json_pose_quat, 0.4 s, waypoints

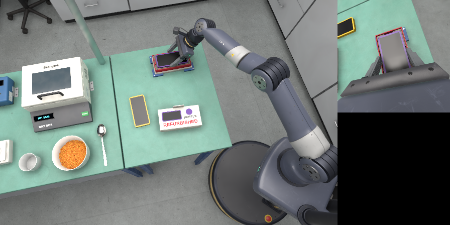R 788 -121 54, 44 45 -78, 72 -70 0, 72. Base. Camera 454 383 977, 19 -27 -94, -83 -56 -1
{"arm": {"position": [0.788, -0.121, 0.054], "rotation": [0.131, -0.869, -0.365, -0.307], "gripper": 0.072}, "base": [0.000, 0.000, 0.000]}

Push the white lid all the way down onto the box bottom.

{"arm": {"position": [0.788, -0.121, 0.055], "rotation": [0.131, -0.869, -0.365, -0.306], "gripper": 0.087}}
